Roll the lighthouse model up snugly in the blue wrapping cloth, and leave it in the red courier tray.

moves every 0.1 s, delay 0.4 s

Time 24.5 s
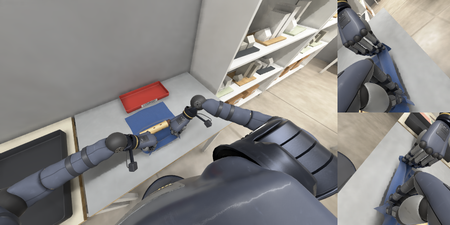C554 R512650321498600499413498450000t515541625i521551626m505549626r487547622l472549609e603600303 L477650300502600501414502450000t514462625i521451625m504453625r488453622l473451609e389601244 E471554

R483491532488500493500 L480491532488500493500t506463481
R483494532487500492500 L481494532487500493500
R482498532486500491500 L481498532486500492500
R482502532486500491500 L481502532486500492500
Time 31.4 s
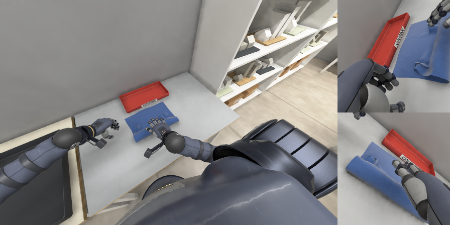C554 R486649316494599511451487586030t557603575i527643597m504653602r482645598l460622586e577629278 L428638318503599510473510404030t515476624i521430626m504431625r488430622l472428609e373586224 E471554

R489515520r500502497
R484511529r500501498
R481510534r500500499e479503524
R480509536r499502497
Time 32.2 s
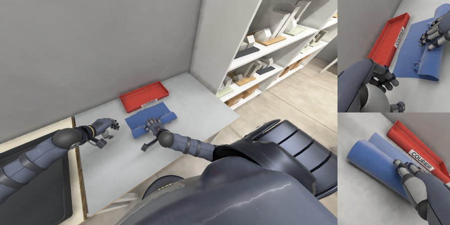C554 R477666330493599513451486586028t556605573i527643597m504653602r483644598l460623585e572631282 L428638318503599510473510404030t515476624i521430626m504431625r488430622l472428609e373586224 E471554

R482506533504500501500t500498503r500502498
R485498528505500501500t500498503r499500500e484496515
R493487513r500498502
R506475490501500500500t501500500r500498502
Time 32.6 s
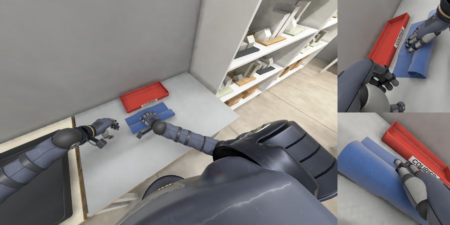C554 R468669346492599513452485586028t556605573i527643597m504653602r482646597l460623585e562631291 L428638318503599510473510404030t515476624i521430626m504431625r488430622l472428609e373586224 E471554

R518471469498500499500t500501499
R524475458496500498500
R523482458496500497500t499501499
R519488465497500498500e517500488
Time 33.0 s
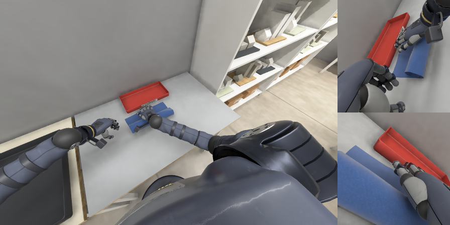C554 R464666354490598517452480585030t555603576i527643597m504653602r482645598l460623585e556630296 L428638318503599510473510404030t515476624i521430626m504431625r488430622l472428609e373586224 E471554

R513492477498500498500t501500499
R506496489498500499500
Rt500500499
R500500500t499500500
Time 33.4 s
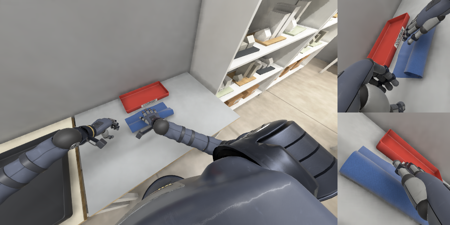C554 R473657338492599513451485586029t556604575i527643597m504653602r482645597l460623585e564630290 L427638318503599510473510404030t515476624i521430626m504431625r488430622l472428609e373586224 E471554

hold
R500505502
R500515505
R500522506
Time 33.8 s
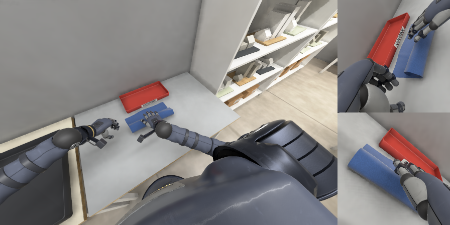C554 R475655333493599511451487586029t556604574i527643597m504653602r482645597l460623585e567630288 L428638318503599510473510404030t515476624i521430626m504431625r488430622l472428609e373586224 E471554

R501522503
R504516495
R508508485
R512503479
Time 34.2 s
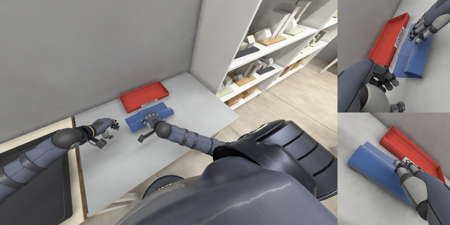C554 R475659334494599511451487586029t555604574i527643597m504653602r482645597l460623585e567630288 L428638318503599510473510404030t515476624i521430626m504431625r488430622l472428609e373586224 E471554

R513503478
R510503483i500498503r500497503
R506503490r500497504
Ri499497504
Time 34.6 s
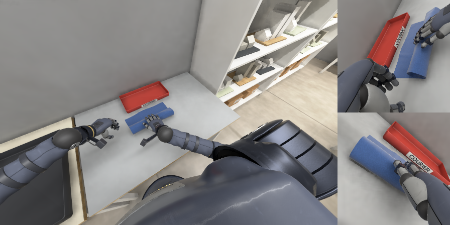C554 R477664331493599512451486586030t555604574i527645595m504653602r482647595l460623584e570630285 L428638318503599510473510404030t515476624i521430626m504431625r488430622l472428609e373586224 E471554

R501503499r501496505l499499501
Ri499496505
hold
Ri500496505r501495505
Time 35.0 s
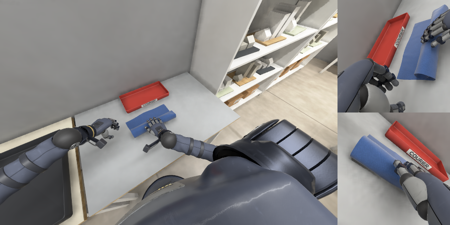C554 R480664326493599513451485586030t555604574i527646594m504653601r482647595l460623585e574630280 L428638318503599510473510404030t515476624i521430626m504431625r488430622l472428609e373586224 E471554

Ri500495505l501500500 L500500500
Ri500495505
Rr501496504l501501500
hold
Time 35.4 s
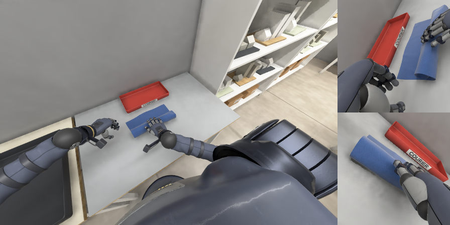C554 R480664326493599513451485586030t555604574i527645595m504653601r482646596l460622585e575630280 L428638318503599510473510404030t515476624i521430626m504431625r488430622l472428609e373586224 E471554

hold
Ri499498503r500498503
Rl499499500
Ri499498503r500498503
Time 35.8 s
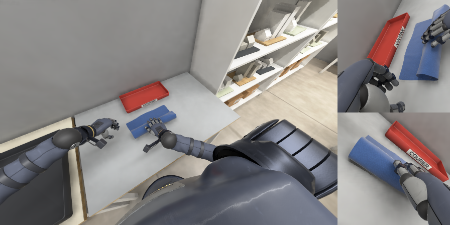C554 R480664326493599513451485586029t555604574i527642598m504653601r483644598l461624585e575630280 L428638318503599510473510404030t515476624i521430626m504431625r488430622l472428609e373586224 E471554

Rr500498503l499500499
R505503492
R511503482i499497503l500500501e512497493
R515504473i499498502r500497503l500500501
R518505469i500496504r501495506
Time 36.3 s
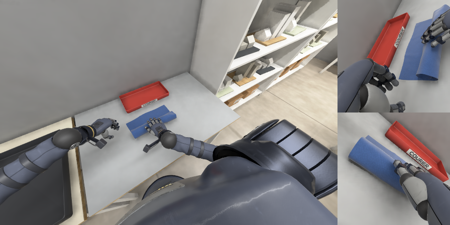C554 R480664326493599513451485586029t555604574i527643597m504653601r482645598l460623585e575630280 L428638318503599510473510404030t515476624i521430626m504431625r488430622l472428609e373586224 E471554

R518504468r501495505
R518504469i500495505
R518503469
R517499471l501500500
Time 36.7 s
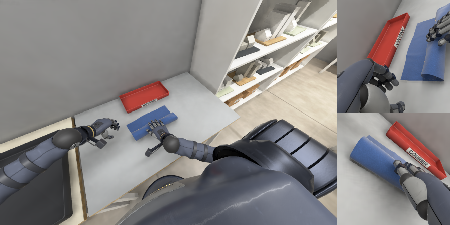C554 R484664320492599513451485586030t555604574i526645595m504653601r482647596l460624585e579629277 L428638318503599510473510404030t515476624i521430626m504431625r488430622l472428609e373586224 E471554

R513491478l501500499e512493492
R507482487i500499502l500500499
R503483495i500501499r500501499l500499500
Ri500503497r500503497l500499501
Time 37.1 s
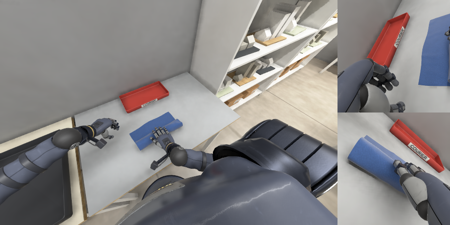C554 R491664308493599513451485586029t555604574i527642598m504653601r483644598l460623585e587626268 L428638318503599510473510404030t515476624i521430626m504431625r488430622l472428609e373586224 E471554

R500498500l499502497
Rl499503496
hold
hold
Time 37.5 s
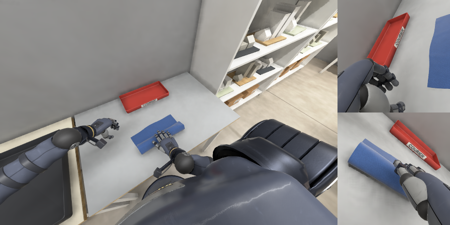C554 R495658301493599511451487586028t555604574i526641600m504653602r483642600l461621588e590624265 L428638318503599510473510404030t515476624i521430626m504431625r488430622l472428609e373586224 E471554

hold
hold
hold
hold
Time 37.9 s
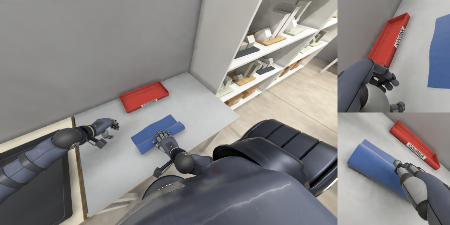C554 R495658301493599511451487586029t555604574i527643597m504653602r483645598l461620589e590624265 L428638318503599510473510404030t515476624i521430626m504431625r488430622l472428609e373586224 E471554

R503507499500496500500
R504515499500494500500
R499517506500496500500
R492514514
